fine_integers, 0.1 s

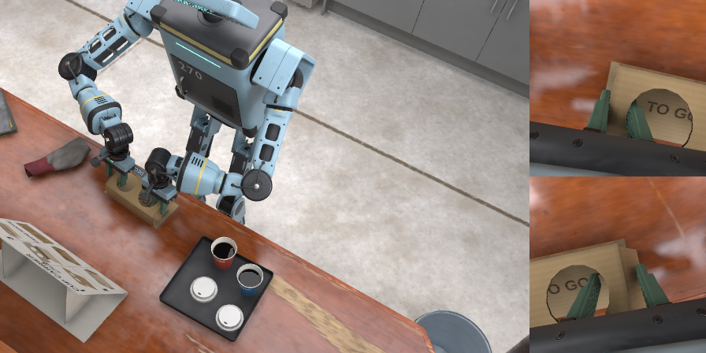R 422 -121 55, 15 -7 -99, 0 -100 7, 50. L 424 72 49, 15 8 -99, -3 -100 -9, 22. Base. Camera 1171 820 1676, -53 -27 -80, -56 83 9
42165,-12136,5463,30622,4,2254,5006,42431,7188,4913,-30489,628,-2305,2167,0,0,0

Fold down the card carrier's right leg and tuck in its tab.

42139,-12050,5363,30714,-11,2369,1006,42467,7133,4929,-30557,627,-2299,32,-3,-1,-1
